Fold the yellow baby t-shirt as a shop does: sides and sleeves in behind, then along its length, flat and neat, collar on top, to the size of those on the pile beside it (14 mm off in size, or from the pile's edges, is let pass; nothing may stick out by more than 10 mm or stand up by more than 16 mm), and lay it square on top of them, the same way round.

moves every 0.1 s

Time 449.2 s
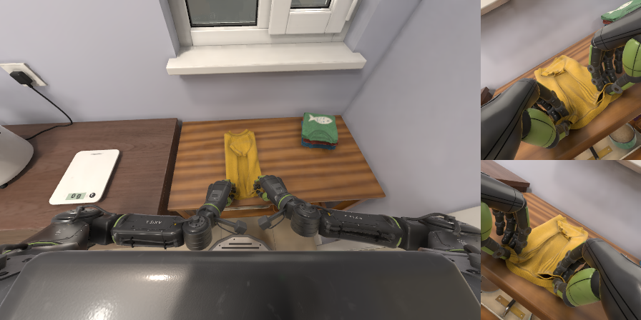C557 R518642303469592522476469592000t516543621i521558624m504558624r487556622l472558609e615597256 L496643299528592527491531405004t516460622i521443624m504440625r488443621l473441610e403606264 E500557

Rt501505499i500495499r500499500l500499500 Lt500496499m500502500r500502500l500502500
Rt501505498m500498499l500499500 Lt500496498i499503499m500502499
Rt501506498i500494498r500498500l500498500 Lt500495498i499504499m500502499r500502500l500502500
Rm500497500
Lt501495499
hold
Rt500507498i500494498m500498499 Lt501494498i500504499m500502500
Lt501494498i500505499
Rm500498499r500499500l501499500 Lt501493498r500501500l500501500
R499497500t501507497i499493498m500497499 L500497500i500506498m500502499
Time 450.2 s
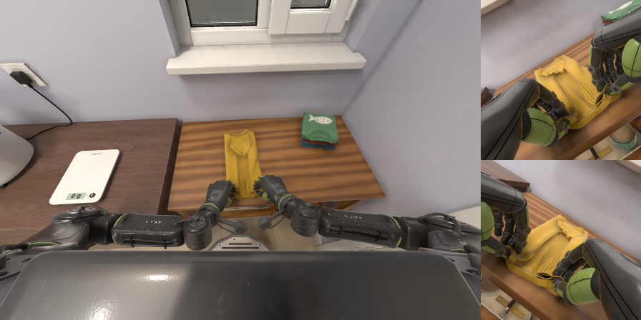C557 R518642303469592522476469592000t516543622i521557625m504557625r487553622l472555609e615597256 L496643300528592527491531405000t515459622i521444625m504443625r488447621l472445610e403606264 E500557

R499495500 L500495500t501492497i500507498m501503499r500501500
R500493501 L500493500t501492497r500501500l500501500
R500492501t501508497 L500492501
R500491501 L499491501r500501500
R500490501 L499490502
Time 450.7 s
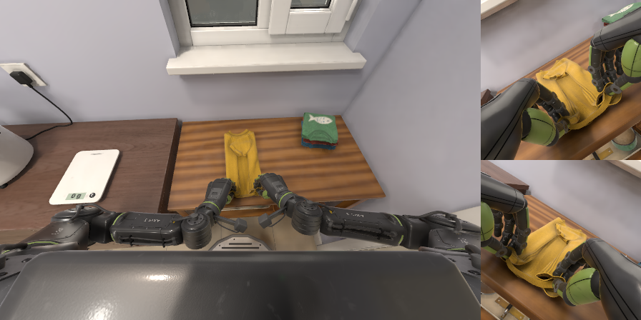C557 R518639304469592522476469592000t515542622i521557625m504556625r487553622l473555609e615596257 L496640300528592527491531405000t515458622i521444625m505444624r488448621l472446610e403605265 E500557

R500488502 L499488503t501491497
R499487503 L499487503e500495507
R500487504 L499488504m500502499l500501500e500494507
R500488503 L499488505i499508497m500503499e500495506
R500488503 L498488504e499496505
